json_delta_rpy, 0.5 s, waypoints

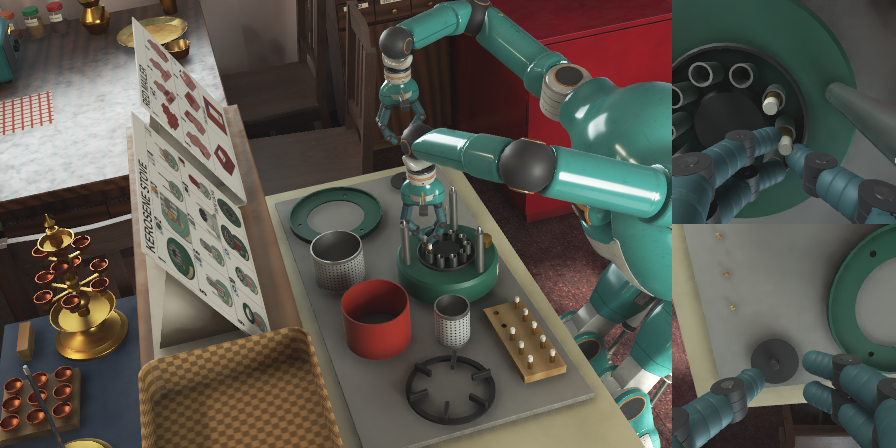R 437 -377 200, 0 -1 -100, 100 -7 1, 25, tips 0 -22 146, 12 20 147, -12 20 147. L 484 -92 119, -1 0 -100, 94 -35 -1, 0, tips 0 10 145, 12 -10 148, -12 -6 146. Base. Camera 929 1283 1245, -15 -79 -60, -96 26 -11

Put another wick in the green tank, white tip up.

{"right": {"position": {"x": 0.1, "y": 0.0, "z": 0.0}, "thumb": {"thumb_x": 0.0, "thumb_y": -0.1, "thumb_z": 0.0}, "index": {"index_x": 0.0, "index_y": -0.2, "index_z": 0.0}, "middle": {"middle_x": 0.0, "middle_y": -0.2, "middle_z": 0.0}}, "left": {"position": {"x": -0.1, "y": 0.0, "z": 11.9}, "rotation": {"roll": 0.0, "pitch": 0.0, "yaw": -2.0}, "grip": 0.08, "thumb": {"thumb_x": 0.0, "thumb_y": 5.5, "thumb_z": 0.2}, "index": {"index_x": 0.0, "index_y": -5.5, "index_z": 0.2}, "middle": {"middle_x": 0.0, "middle_y": -5.8, "middle_z": -0.1}}, "base": {"forward": 0.0, "left": 0.1, "turn_left": 0.0}}
